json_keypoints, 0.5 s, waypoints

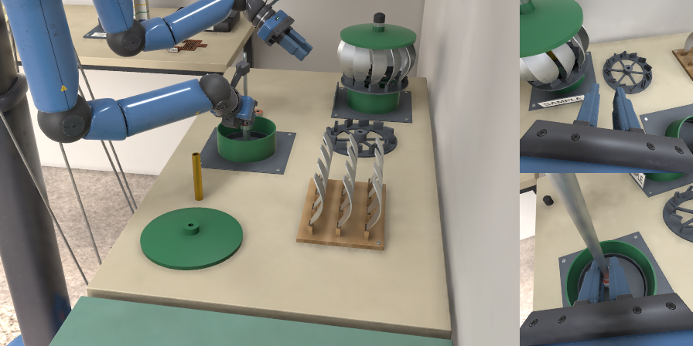R 427 122 88, 31 73 -61, 92 -38 1, 14. L 582 309 187, 74 -35 -57, -50 -86 -13, 24. Base. Camera 424 -1307 750, 2 87 -50, 100 -3 -1
{"right": {"points": [390.5, 35.2, 162.1, 411.7, 129.0, 88.3, 443.1, 116.0, 88.6]}, "left": {"points": [493.1, 350.8, 255.9, 571.2, 290.3, 184.4, 593.1, 327.6, 190.0]}, "base": [0.0, 0.0, 0.000]}

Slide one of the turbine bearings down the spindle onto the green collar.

{"right": {"points": [389.3, 34.1, 165.0, 408.5, 125.5, 87.7, 439.8, 112.7, 87.7]}, "left": {"points": [496.0, 351.2, 254.4, 573.9, 290.7, 182.7, 595.8, 328.0, 188.2]}, "base": [0.1, 0.0, 0.000]}
